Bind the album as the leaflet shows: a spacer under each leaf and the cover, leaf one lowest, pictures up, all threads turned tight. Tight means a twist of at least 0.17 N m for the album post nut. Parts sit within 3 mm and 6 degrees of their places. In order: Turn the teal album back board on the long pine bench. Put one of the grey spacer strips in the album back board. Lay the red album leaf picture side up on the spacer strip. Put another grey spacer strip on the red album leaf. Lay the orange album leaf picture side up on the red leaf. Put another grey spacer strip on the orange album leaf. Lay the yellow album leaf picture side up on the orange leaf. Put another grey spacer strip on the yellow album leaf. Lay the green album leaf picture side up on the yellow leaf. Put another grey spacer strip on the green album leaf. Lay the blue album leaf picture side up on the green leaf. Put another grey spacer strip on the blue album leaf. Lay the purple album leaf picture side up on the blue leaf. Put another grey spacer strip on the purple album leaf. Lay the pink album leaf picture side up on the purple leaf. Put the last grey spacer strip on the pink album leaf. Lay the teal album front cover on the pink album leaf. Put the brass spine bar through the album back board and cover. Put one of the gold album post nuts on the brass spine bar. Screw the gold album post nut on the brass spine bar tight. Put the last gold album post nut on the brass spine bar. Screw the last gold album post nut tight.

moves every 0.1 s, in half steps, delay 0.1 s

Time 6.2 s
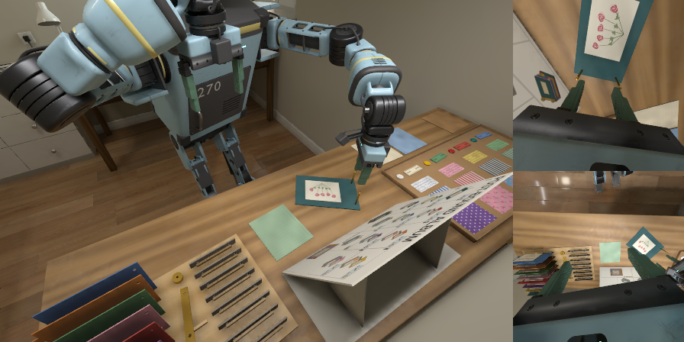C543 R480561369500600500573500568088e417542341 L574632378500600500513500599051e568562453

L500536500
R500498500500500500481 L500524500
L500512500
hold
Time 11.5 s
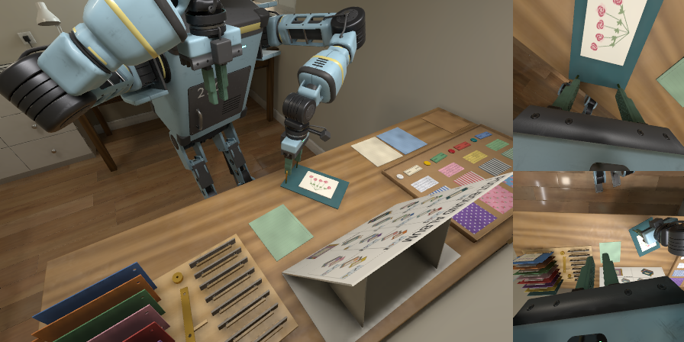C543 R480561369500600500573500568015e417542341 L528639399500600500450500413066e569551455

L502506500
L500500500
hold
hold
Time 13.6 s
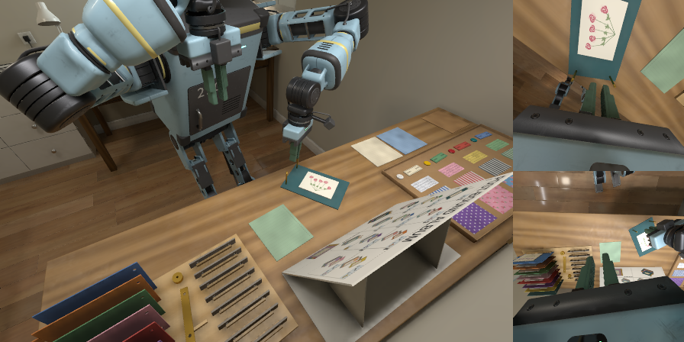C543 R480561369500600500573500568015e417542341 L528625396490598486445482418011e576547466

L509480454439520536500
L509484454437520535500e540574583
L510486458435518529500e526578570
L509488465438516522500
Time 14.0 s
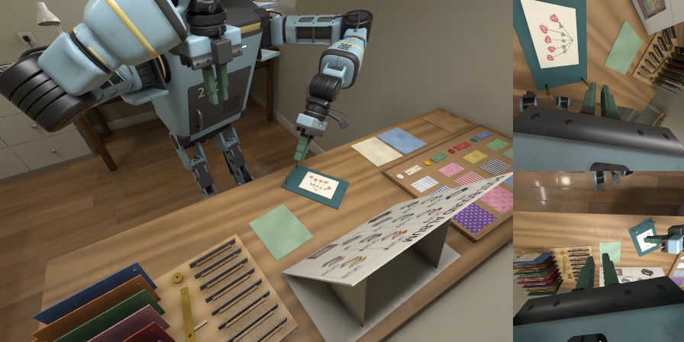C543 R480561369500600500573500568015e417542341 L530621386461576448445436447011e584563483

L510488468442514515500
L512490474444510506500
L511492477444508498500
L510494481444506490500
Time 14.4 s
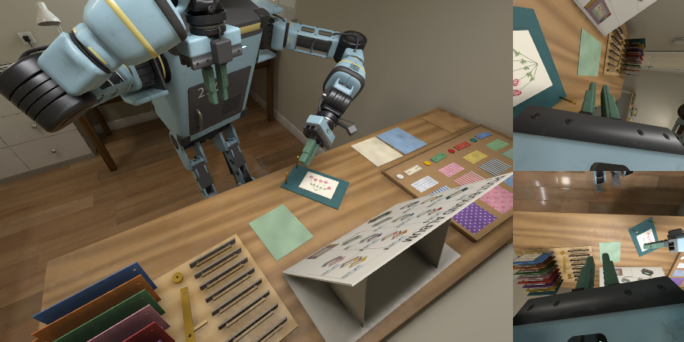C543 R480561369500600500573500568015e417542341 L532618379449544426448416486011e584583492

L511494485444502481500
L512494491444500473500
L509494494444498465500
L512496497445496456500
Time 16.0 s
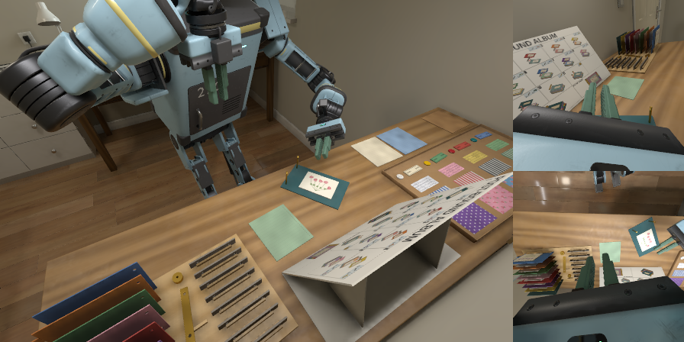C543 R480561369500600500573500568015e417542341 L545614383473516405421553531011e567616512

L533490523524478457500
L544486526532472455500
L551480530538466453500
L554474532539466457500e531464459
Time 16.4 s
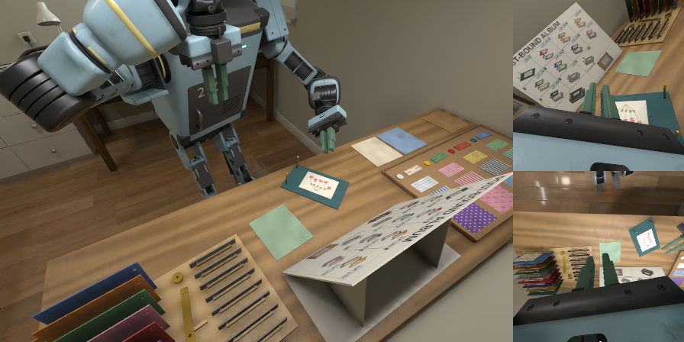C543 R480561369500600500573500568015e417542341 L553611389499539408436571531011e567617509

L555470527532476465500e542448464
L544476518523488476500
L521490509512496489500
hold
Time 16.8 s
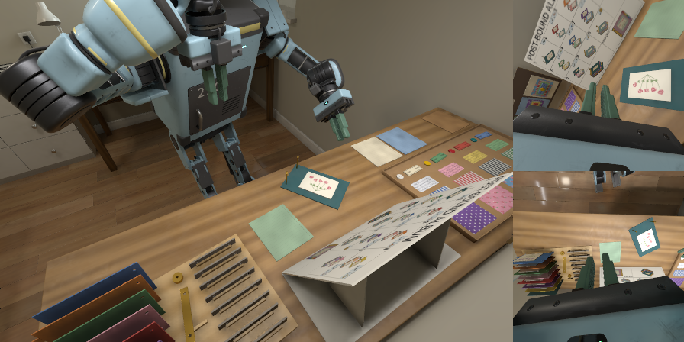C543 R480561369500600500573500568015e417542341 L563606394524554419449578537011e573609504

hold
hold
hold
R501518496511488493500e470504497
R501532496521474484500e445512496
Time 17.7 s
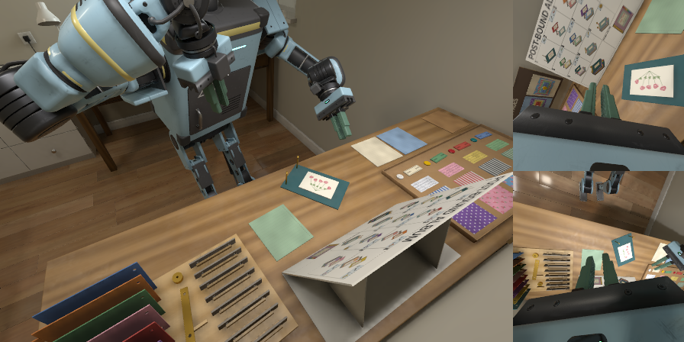C543 R481566371516594530546466582015e404550339 L563606394524554420449578537011e573609504

R504484532542450462500
R500486531540448461500
R495488528537448459500
R492490525534448456500
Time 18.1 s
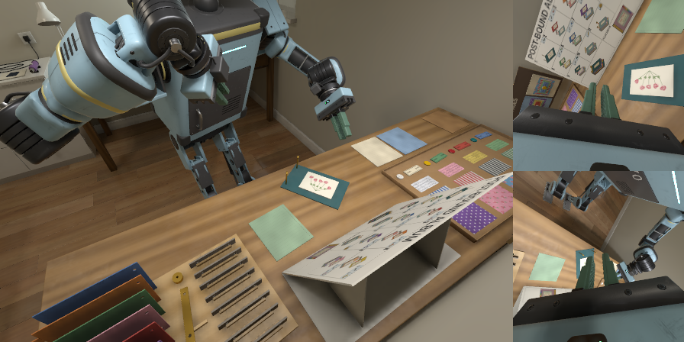C543 R481563378522573564499434575015e401561339 L563606394524554420449578537011e573609504

R485496520525446454500
R477506514519446452500
R470518504509448446500
R463534491500452442500
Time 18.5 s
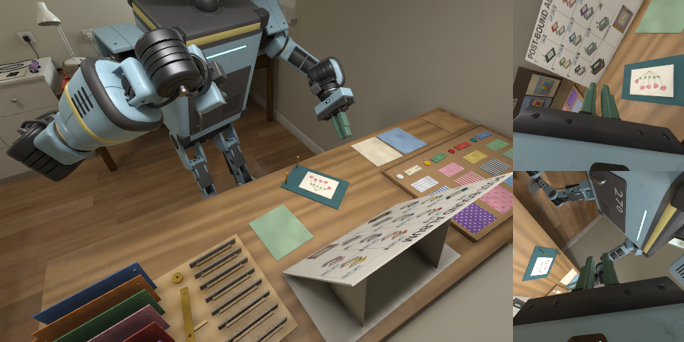C543 R478563382514553584448432552015e401572339 L563606394524554420449578537011e573609504

R455552477485458442500e459530510
R453570462473466443500e439520513
R456586447462476448500e424514519
R463600435453486454500e416506526
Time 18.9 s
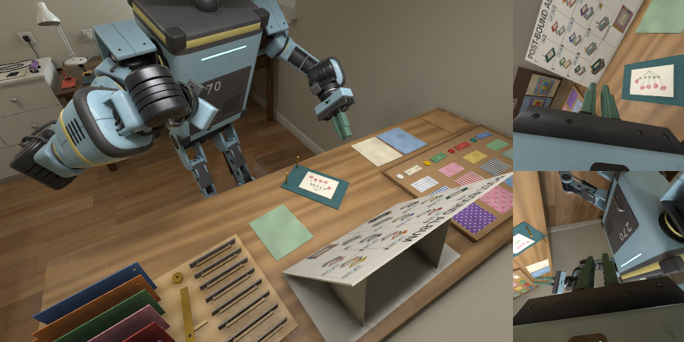C543 R468576375514559579413470538015e389578343 L563606394524554420449577537011e573609504

R474604424448498468500
R485604417446510483500
R496600412448522499500
R505598408452532512500
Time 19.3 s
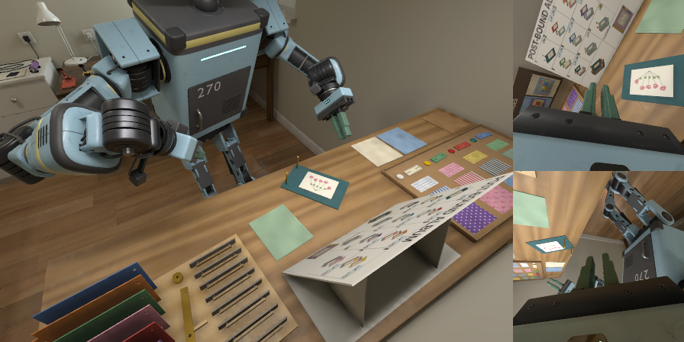C543 R463599358529581551410504544015e374577348 L563606394524554419449578537011e573609504

R513596406457542526500
R519592406459548535500
R523588412463550542500
R523584420468550543500
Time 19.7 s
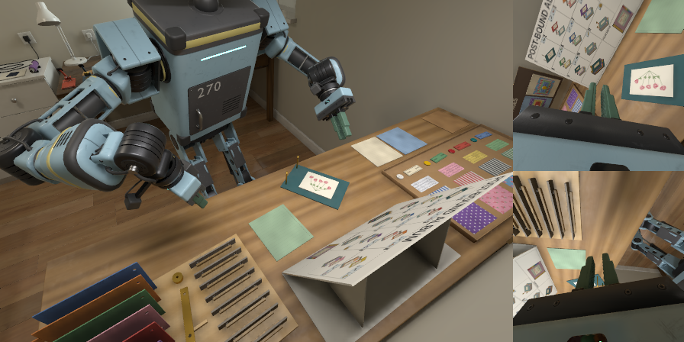C543 R465620338519597514427504569015e383583346 L563606394524554420449578537011e573609504

R518578442476536535500
R513566464486520524500
R508538483493510514500
R503512497
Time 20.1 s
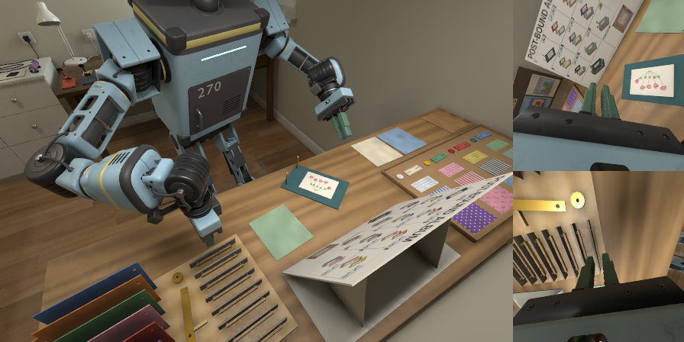C543 R468636326497600498444500583015e395589344 L563606394524554420449578537011e573609504

hold
hold
R502514500
R503528497
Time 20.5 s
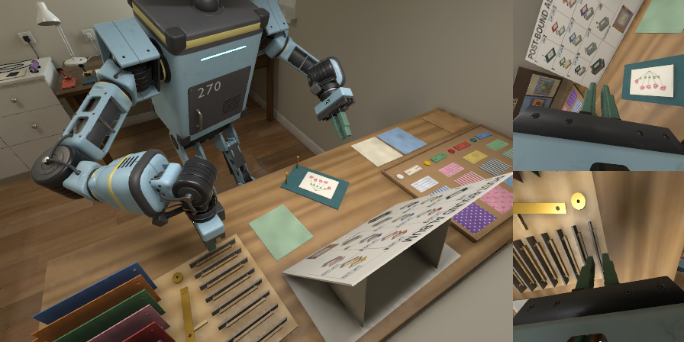C543 R468637326496600497445500583015e395589344 L563606394524554419449578537011e573609504

R504534499e502506501
R504532499
R501520498
R500512500500500500485
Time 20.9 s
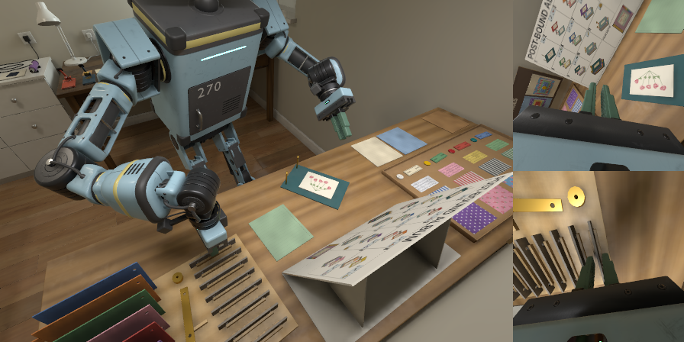C543 R469644326496600497445500583015e396591345 L563606394524554420449578537011e573609504

hold
hold
hold
hold
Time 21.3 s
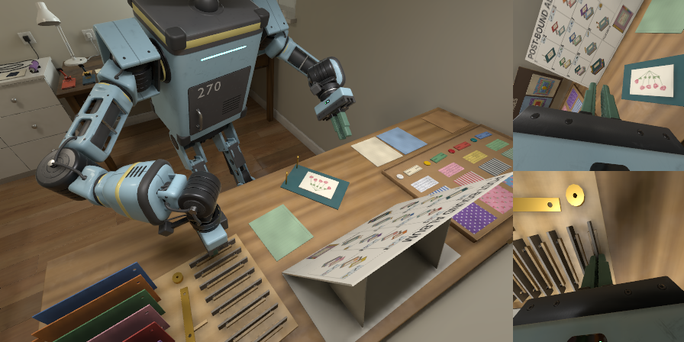C543 R469645326496600497445500583003e396591345 L563606394524554420449578537011e573609504

R495500503500498500500
R488500509500494500500
R477500516500490500500
R468502521500486502500
R461502525502484501500
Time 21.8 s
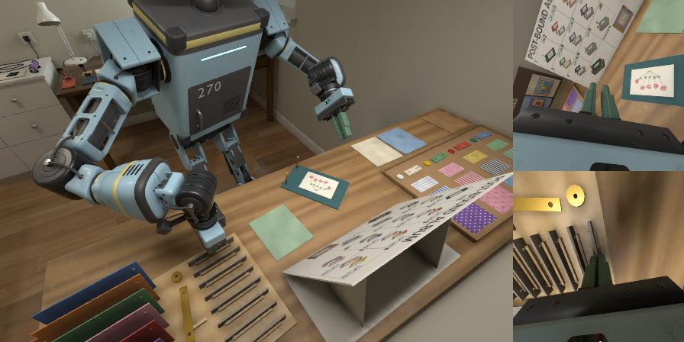C543 R466644328497600496441501581003e391590345 L563606394524554420449578537011e573609504

R461500525502484501500
R464500522500484502500
R465500517500484500500
R472500513500488500500
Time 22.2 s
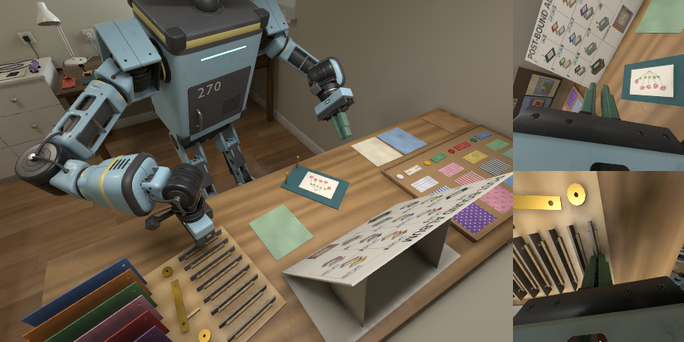C543 R458645333497600497432500574003e382587347 L563606394524554420449578537011e573609504

R484496508500492500500
R497474505500494500500
R512450505495494495500
R553450520479488476500
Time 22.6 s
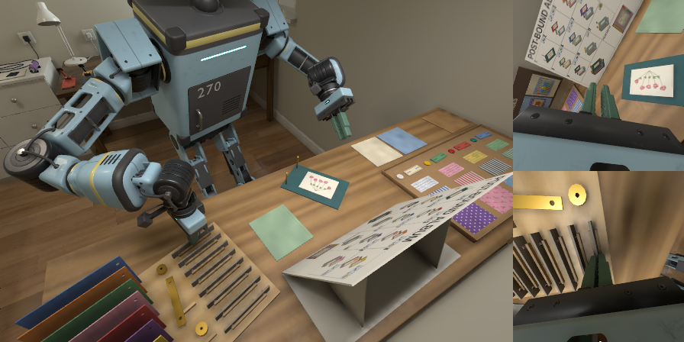C543 R455641334498600496429501570003e380585348 L563606394524554420449578537011e573609504

R590468537469482458500
R611486548464478447500
R619496554464476441500
R619498562468478440500
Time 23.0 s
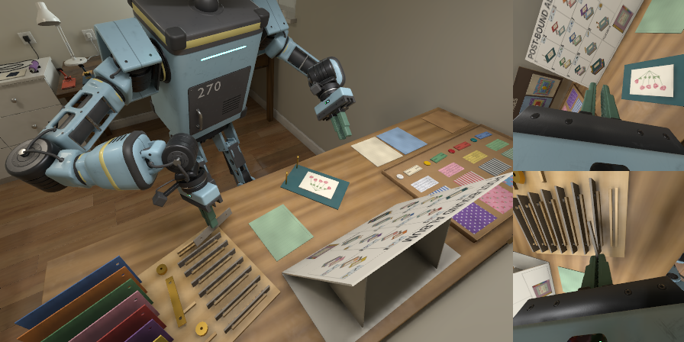C543 R475635343531592475426540555003e382590349 L563606394524554420449578537011e573609504

R617496569474480439500e525560518
R611492577476482440500
R600490584477484442500
R590486593478490446500
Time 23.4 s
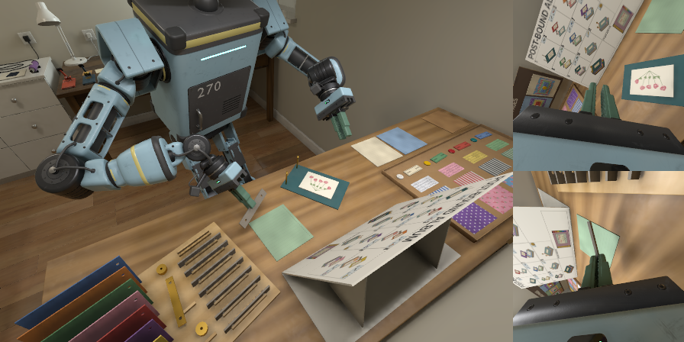C543 R500633359571562466447578533003e389606354 L563606394524554420449578537011e573609504

R579482597478498448500
R569482600476504456500
R560484604476510463500e569600600
R553488602476516469500e573586609
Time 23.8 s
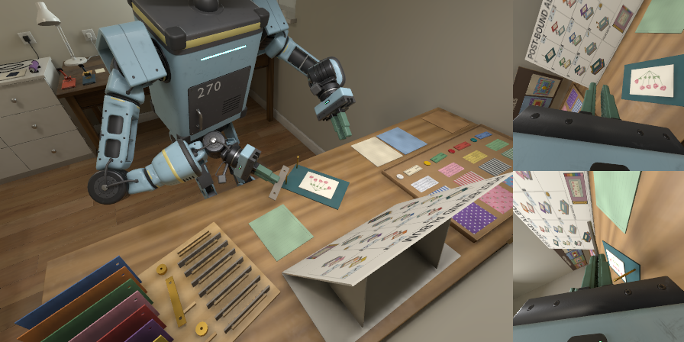C543 R517629380587527459478596517003e402629373 L563606394524554420449578537011e573609504

R543494596475520473500e568568611
R531506571478516479500
R517518541485508483500
R506518517492502492500
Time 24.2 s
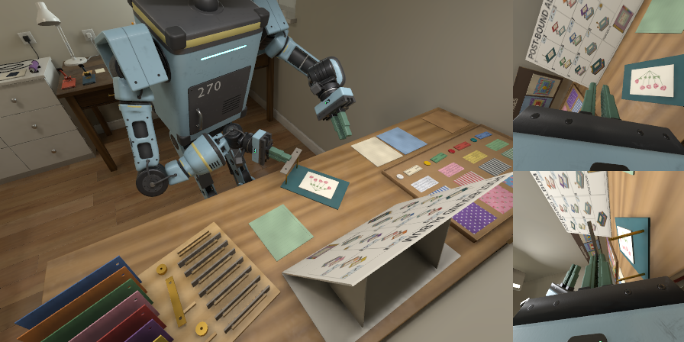C543 R525629398584503446498600502003e413640391 L563606394524554419449578537011e573609504

R501510504
hold
hold
hold
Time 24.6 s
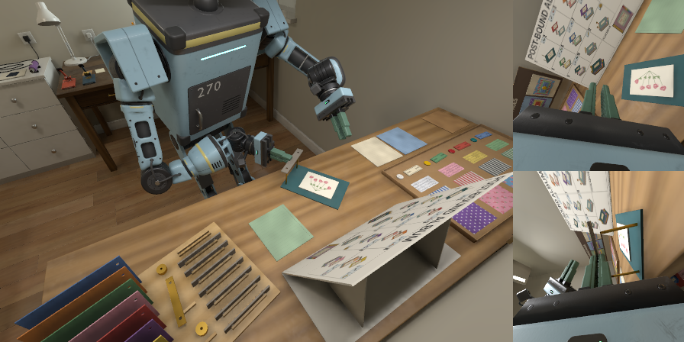C543 R526631400584500445500600500003e412640392 L563606394524554420449578537011e573609504

hold
R500504500
R500510500
R500512502
R500510502500502498500
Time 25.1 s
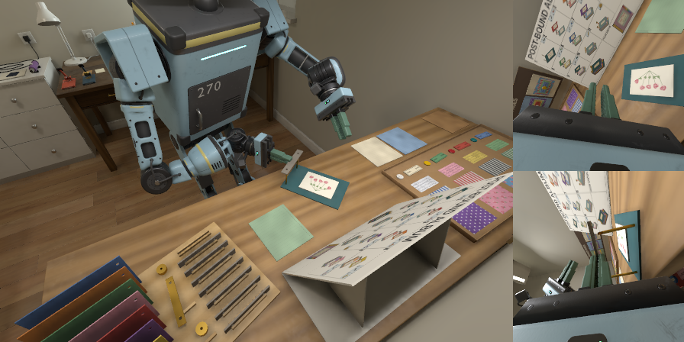C543 R526633400584500445500600500003e412640392 L563606394524554420449578537011e573609504

R500510500
R500510500500500500500
R500510500
R500512500
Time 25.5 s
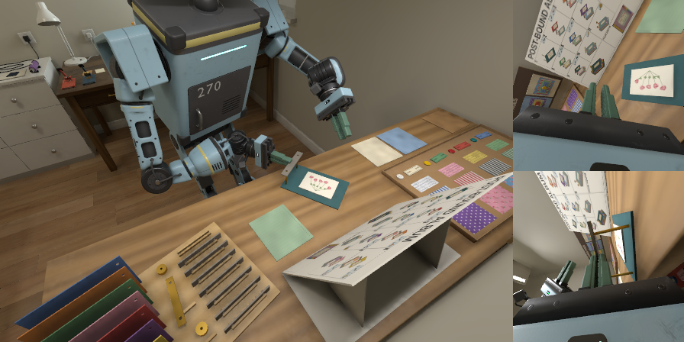C543 R526635400584500445500600500003e412640393 L563606394524554420449578537011e573609504

R500510500
R500506500
hold
hold
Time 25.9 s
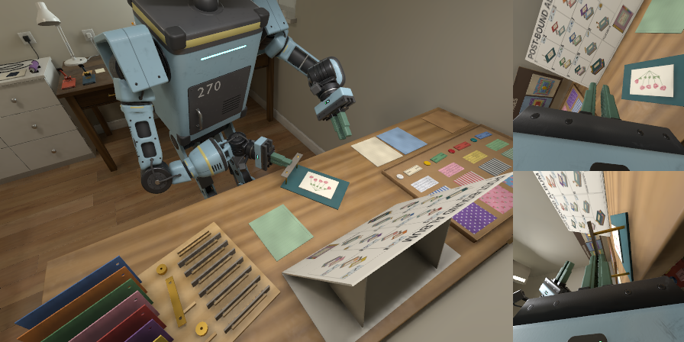C543 R526636400584499445501600499003e412640393 L563606394524554420449578537011e573609504

hold
R500504500
R500510500
R500520500
R500534500
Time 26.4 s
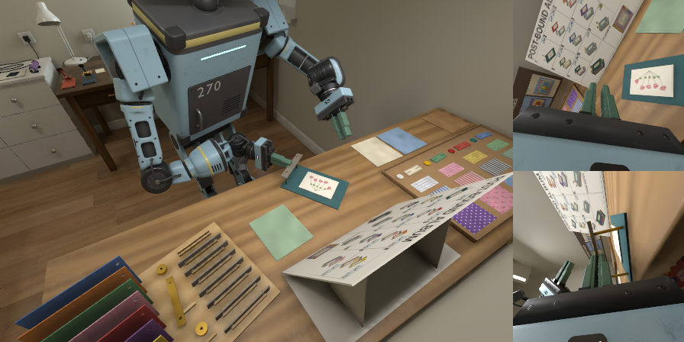C543 R526638400584499445501600499003e412640393 L563606394524554420449578537011e573609504

R500534500
R500532500500500500510
R500520500500500500507
hold
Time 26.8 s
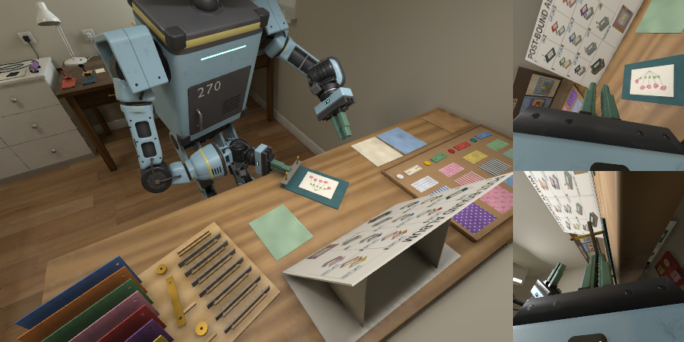C543 R526645400584500445500600500011e411641394 L563606394524554420449578537011e573609504

hold
R494500501e500498494
R473498515
R448494522501504498500
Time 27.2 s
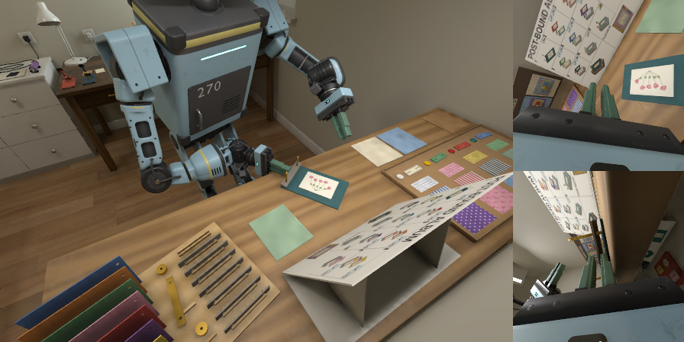C543 R523644401584500445500600500010e410641394 L563606394524554420449577537011e573609504

R433474495513520484500
R426452455524538471500
R430442419528548464500e481504521
R434442397527552462506e495504512
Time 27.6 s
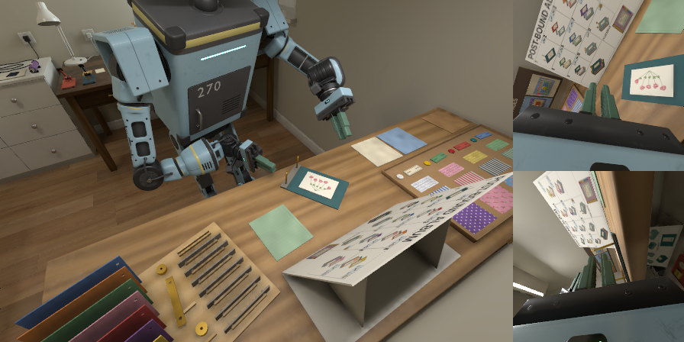C543 R508636393567496426520597512010e402642399 L563606394524554419449578537011e573609504

R440446387527554460500e504504509
R440452385524552459500e512502507
R441458381520552458500e519502503
R440466379518554456500e529502499
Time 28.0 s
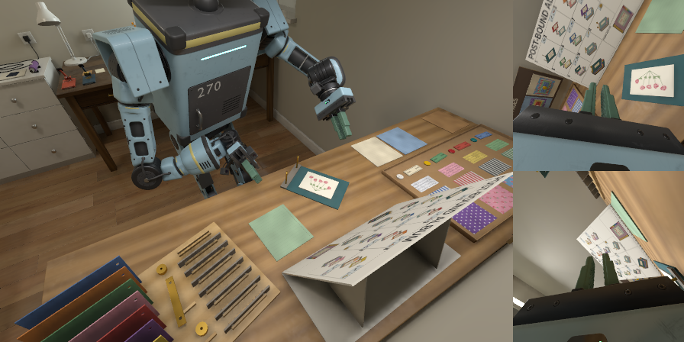C543 R494625368532496405554583514016e403642400 L563606394524554419449578537011e573609504

R440472379515554455500e538500494
R442476381513554453500e545498489
R442482381508556452500e552496485
R442486381506556453500e559492479
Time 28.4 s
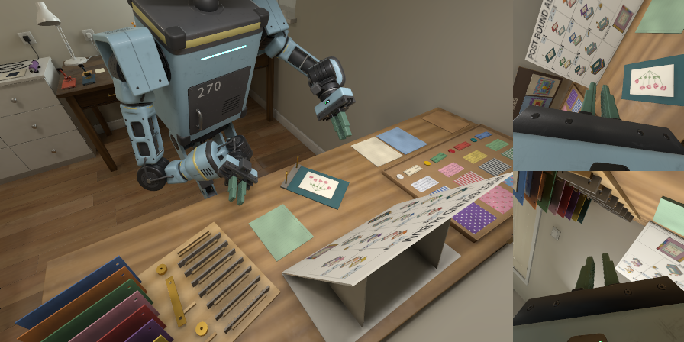C543 R481620342491500400581558493016e412642397 L563606394524554420449578537011e573609504

R444490380506554453500
R445494382505552453500e575488487
R445498384503552454500e578480482
R446502386501550456500e572468459
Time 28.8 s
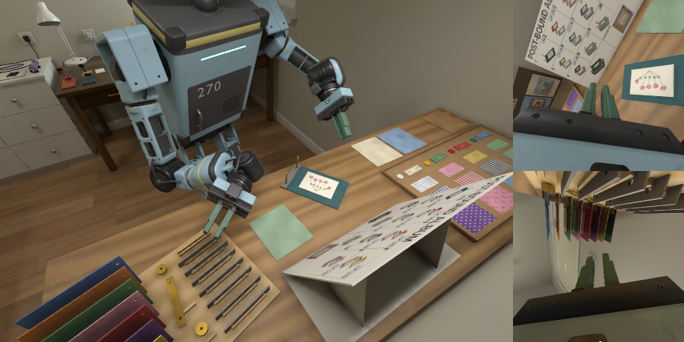C543 R468619316454513412587529459016e427639393 L563606394524554420449578537011e573609504

R446506386501548456500e566456442
R443514391501548456500e556450436
R448516410501540463500
R456518435503530470500
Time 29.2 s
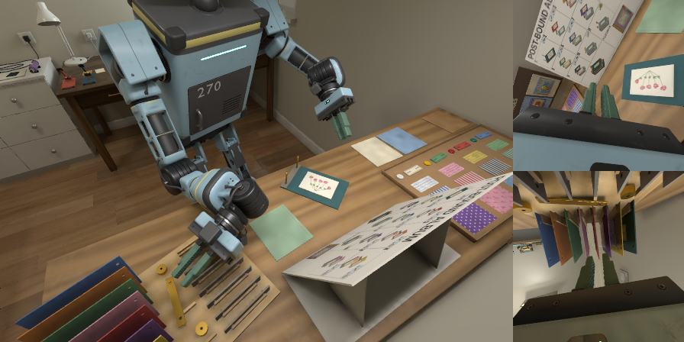C543 R456622293433530432572504431016e439629380 L563606394524554420449578537011e573609504

R476512465504516483500
hold
hold
hold
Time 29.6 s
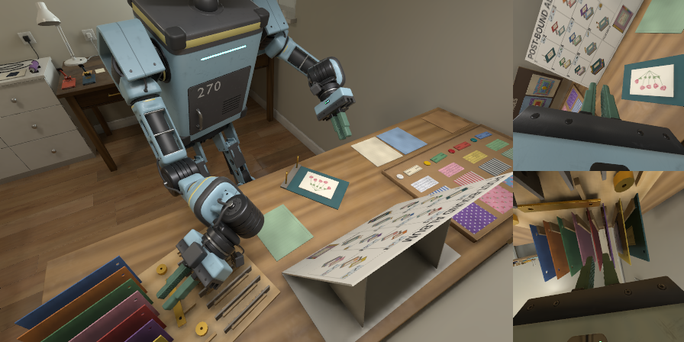C543 R453623289431536437567500426016e441626377 L563606394524554420449578537011e573609504

R488506493
R477514483
R472516480
R473514484
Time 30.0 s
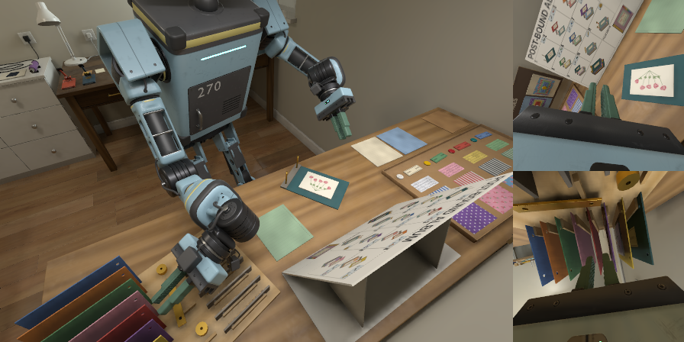C543 R449626286431536437567500426016e438626376 L563606394524554420449578537011e573609504

R483510490
R492504494498500500484
hold
hold
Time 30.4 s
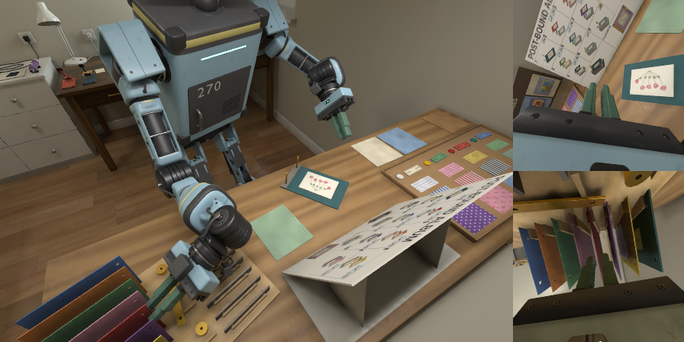C543 R447627285431536437567500426002e437627376 L563606394524554420449578537011e573609504

hold
R500496502
R503472503
R507448511500498502500
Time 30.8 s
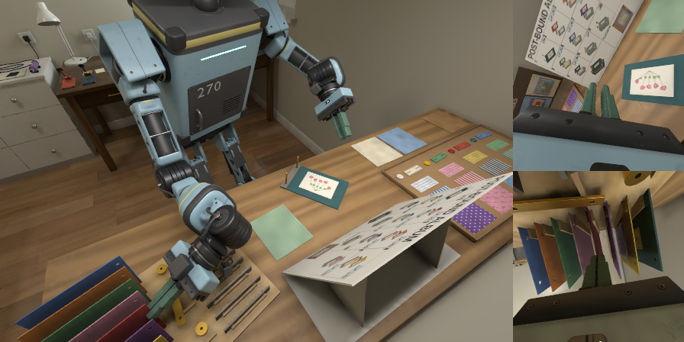C543 R447625285431536437567500426001e437627376 L563606394524554420449578537011e573609504

R528442538500490508500
R552452567500480516500
R566466588498474525500e512534561
R570478598498470532500e506538571
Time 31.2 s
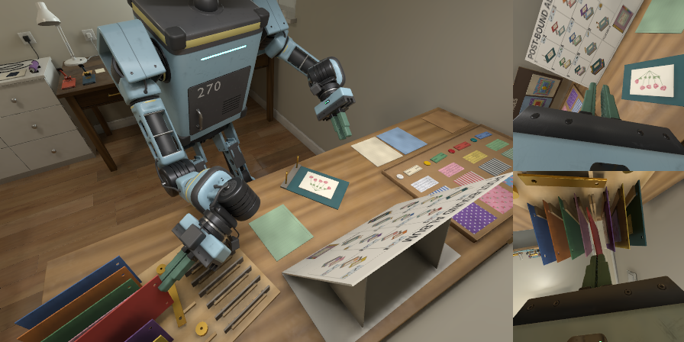C543 R457614298437528428576508436001e439630383 L563606394524554420449578537011e573609504

R572488603501468537500e490536565
R569494606502468539500e490532573
R567498607502466541500e490532583
R567500607501466545500
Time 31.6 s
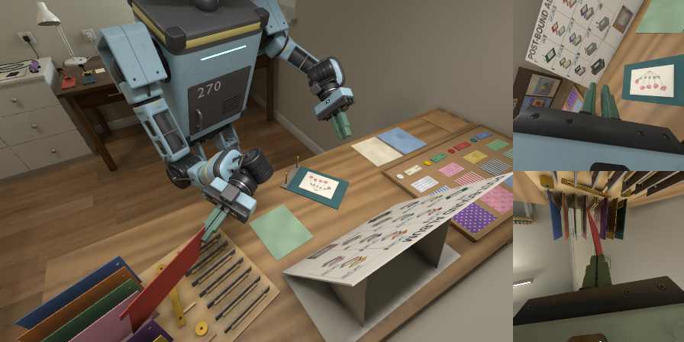C543 R472612321451514414585532457001e437638400 L563606394524554419449578537011e573609504

R565504609501466545500
R565508609501464545500
R569510608500460548500
R571514606498458548500e466512536
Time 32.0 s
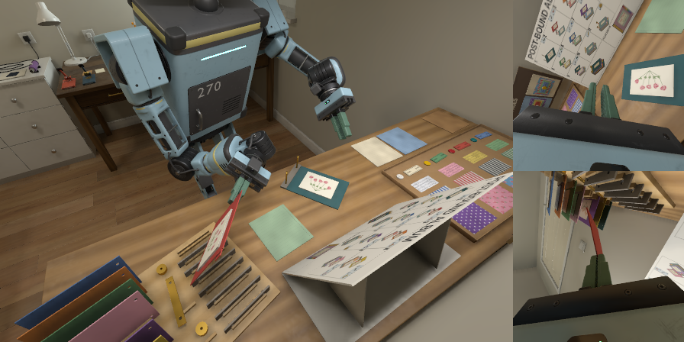C543 R487613346475501403577561481001e431642412 L563606394524554420449578537011e573609504

R572518605495456547500e466510527
R573522607494454547500e470508526
R575526607493454545500e475506523
R577526608491454544500e482504517
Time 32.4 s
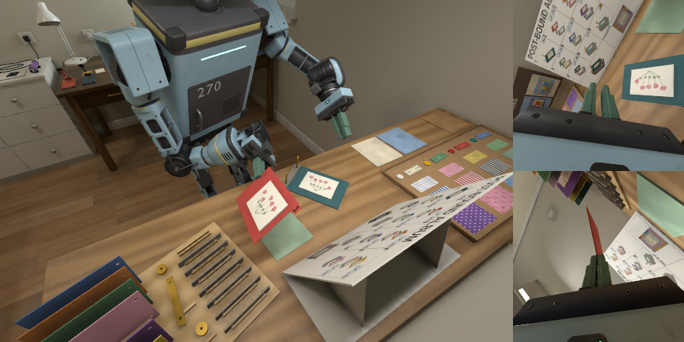C543 R503617369510495401554584501001e425644418 L563606394524554420449578537011e573609504

R577530608487456545500e489502513
R577532606485456545500
R576536604483456546500
R571542599482456544500
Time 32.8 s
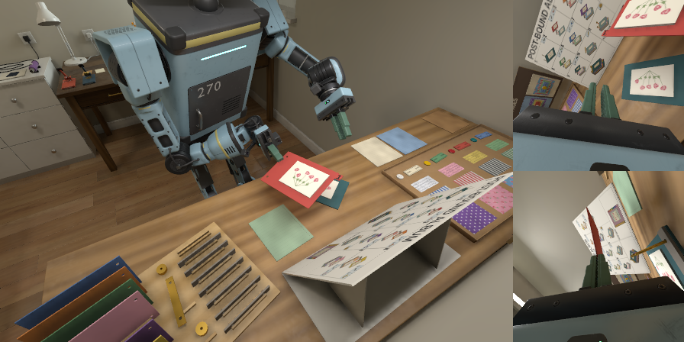C543 R520623393545494411521598504001e423644422 L563606394524554420449578537011e573609504

R551546571489464536500
R529544540492476527500
R514530515495488514500
R505514503499496504500
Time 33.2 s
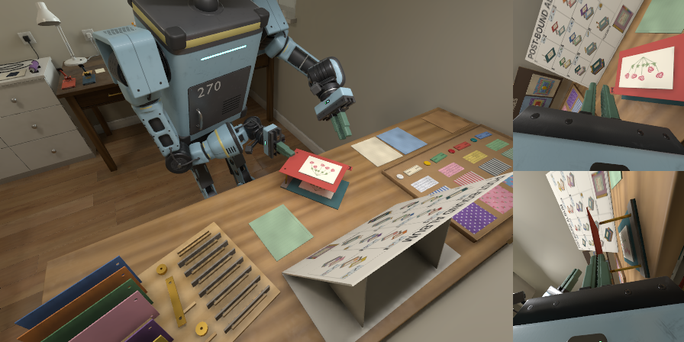C543 R528632404561499421500600499001e422645422 L563606394524554420449578537011e573609504

hold
hold
hold
R500502500
R500506502
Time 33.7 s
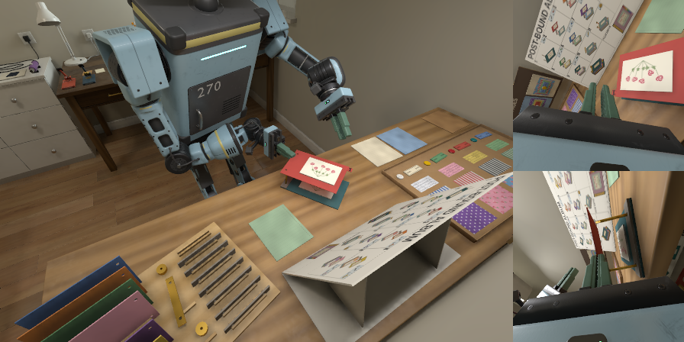C543 R528632404562500421500600500001e422645422 L563606394524554420449578537011e573609504

R502510501
R502508501
R500504500
R500506500
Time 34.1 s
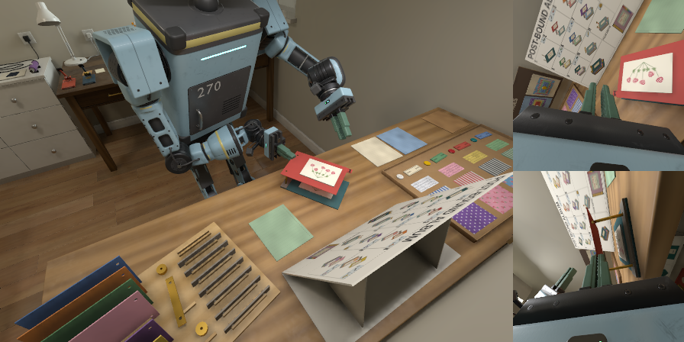C543 R529634405562500421500600500001e422645422 L563606394524554420449578537011e573609504

R500508500
R500500500
hold
hold
